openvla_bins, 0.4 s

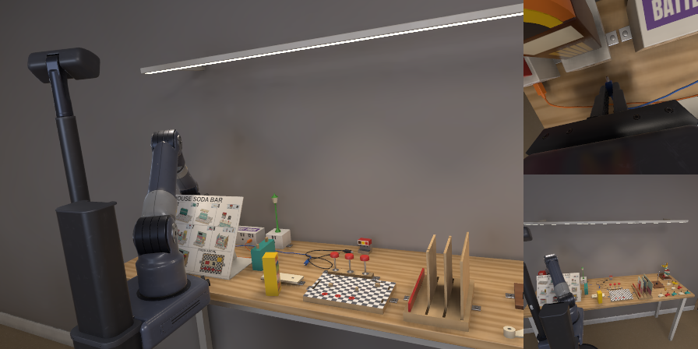R -260 260 1858, 21 91 36, 87 0 -50, 11. Base. Camera 618, -10 -98 -18

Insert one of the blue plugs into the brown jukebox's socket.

121 142 147 128 128 128 0 128 128 128
